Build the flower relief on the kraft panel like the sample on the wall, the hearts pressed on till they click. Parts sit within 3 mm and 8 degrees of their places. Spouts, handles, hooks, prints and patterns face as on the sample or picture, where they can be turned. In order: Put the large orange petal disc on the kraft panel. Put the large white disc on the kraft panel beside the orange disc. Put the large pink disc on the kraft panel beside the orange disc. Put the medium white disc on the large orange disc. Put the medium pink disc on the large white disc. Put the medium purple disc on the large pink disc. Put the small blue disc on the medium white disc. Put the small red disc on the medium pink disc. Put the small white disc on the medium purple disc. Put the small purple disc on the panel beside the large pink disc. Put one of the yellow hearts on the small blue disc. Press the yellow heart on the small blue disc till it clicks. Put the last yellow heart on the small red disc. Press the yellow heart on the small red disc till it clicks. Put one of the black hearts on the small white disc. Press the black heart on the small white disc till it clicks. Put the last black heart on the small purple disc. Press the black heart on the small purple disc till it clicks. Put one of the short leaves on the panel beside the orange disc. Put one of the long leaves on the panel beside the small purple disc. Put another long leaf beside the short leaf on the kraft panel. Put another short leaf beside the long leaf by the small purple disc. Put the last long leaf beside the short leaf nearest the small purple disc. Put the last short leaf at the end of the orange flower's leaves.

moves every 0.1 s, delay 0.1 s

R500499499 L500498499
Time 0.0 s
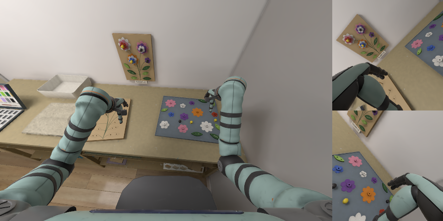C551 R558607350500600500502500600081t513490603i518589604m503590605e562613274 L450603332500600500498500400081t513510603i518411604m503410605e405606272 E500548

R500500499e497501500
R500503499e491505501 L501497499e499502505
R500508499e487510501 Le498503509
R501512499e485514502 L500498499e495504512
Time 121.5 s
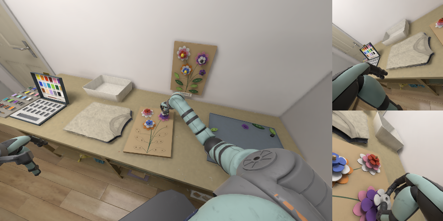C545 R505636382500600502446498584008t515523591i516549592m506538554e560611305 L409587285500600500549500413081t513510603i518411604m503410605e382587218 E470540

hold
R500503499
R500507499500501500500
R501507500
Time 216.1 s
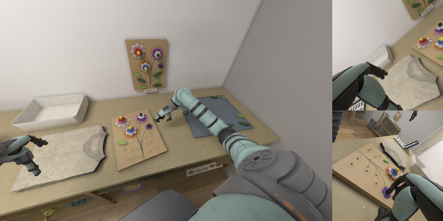C545 R505627354500600500401500484024t513514591i514565592m506536562e574601311 L409587285500600500549500413081t513510603i518411604m503410605e382587218 E470540

R547499504500518500500e533500479
R546499504500518500500e529500478
R546499504500517499500e527498478
R546499504500517499500e525497478
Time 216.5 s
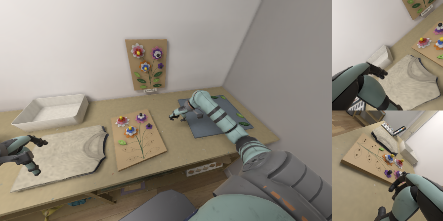C545 R526627356499600500401499511024t513514591i514565592m506536562e590601301 L409587285500600500549500413081t513510603i518411604m503410605e382587218 E470540

R546499504500518500500e523497477
R547499504500518500500e521497478
R547499504500517499500e519497479
R546499504500517499500e516497480
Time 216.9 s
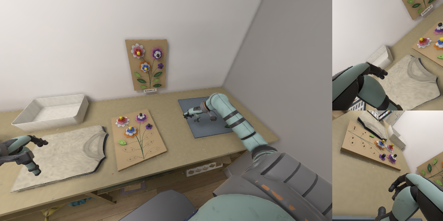C545 R547627358499600500407499538024t513514591i514565592m506536562e601600290 L408587285500600500549500413081t513510603i518411604m503410605e382587218 E470540

R546499504500518499500e513497481
R546499504500518499500
R546500504500518500500
R545501504500517500500
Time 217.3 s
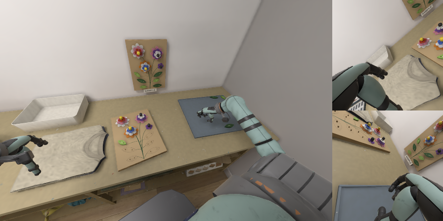C545 R568627360500600500421500562024t513514591i514565592m506536562e607598281 L408587285500600500549500413081t513510603i518411604m503410605e382587218 E470540

R545502504500517499500
R546503504500518499500e503501488
R546504504501518499500e501503490
R546505504501518499500e502501493
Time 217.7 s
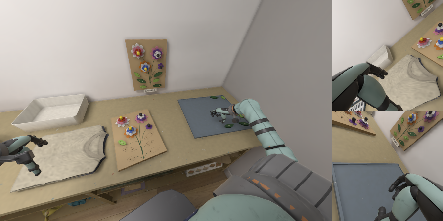C545 R589629363499600500441500581024t513514591i514565592m506536562e610597275 L408587285500600500549500413081t513510603i518411604m503410605e382588218 E470540

R546507504500518499500e501501495
R545507504500517499500e500501498
R542509504500516499500
R537511503500515499500
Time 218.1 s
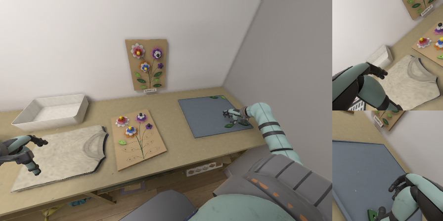C545 R610632364500600500464500593024t513514591i514565592m506536562e611597272 L408587285500600500549500413081t513510603i518411604m503410605e382587218 E470540

R523513502500510499500
R508514501
R500509499
hold
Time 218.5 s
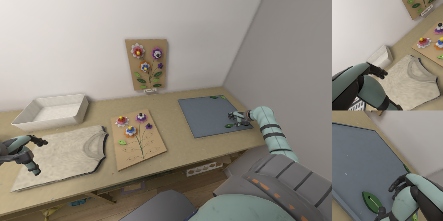C545 R618639365500600499476501597024t513514591i514565592m506536562e610599273 L408587285500600500549500413081t513510603i518411604m503410605e382587218 E470540

R499499499501500500500
hold
hold
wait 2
R499497499
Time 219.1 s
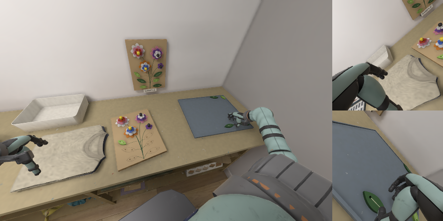C545 R618639365500600500476500597024t513514591i514565592m506536562e609599273 L408587285500600500549500413081t513510603i518411604m503410605e382587218 E470540

R498497498
hold
hold
hold
R500505499
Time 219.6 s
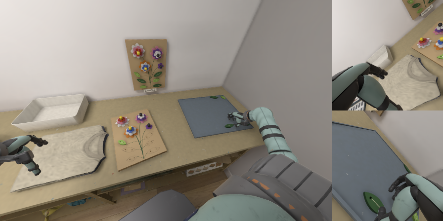C545 R618639365500600500476500597024t513514591i514565592m506536562e609599272 L408587285500600500549500413081t513510603i518411604m503410605e382587218 E470540

R500512499
R499516499
R499517499500501500500
R500513499
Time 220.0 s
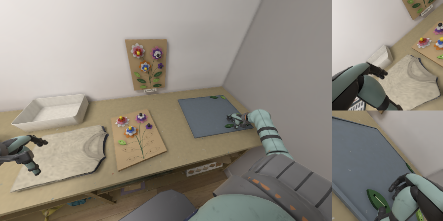C545 R618644365500600500476500597024t513514591i514565592m506536562e608601273 L408587285500600500549500413081t513510603i518411604m503410605e382587218 E470540

R500508499
R500503499
hold
hold
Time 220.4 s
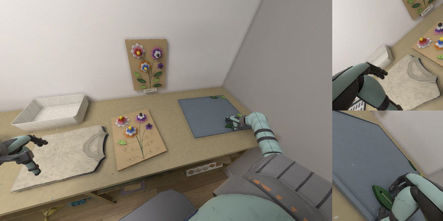C545 R618649365500600500476500597024t513514591i514565591m506536562e606603273 L408587285500600500549500413081t513510603i518411604m503410605e382587218 E470540

Rt500503500i500497500
Rt500505500i500495500
hold
Ri500495501
Ri501495501
